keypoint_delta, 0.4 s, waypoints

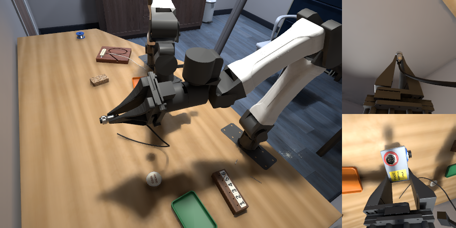R 59 448 517, 13 97 -20, 51 -24 -82, 44. L -95 309 290, -92 0 -38, 35 42 -84, 13. Camera 542, 6 70 71, 100 -8 0

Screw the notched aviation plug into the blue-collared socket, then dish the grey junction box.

R430460518472478401486468446 L515503519474487570493495555
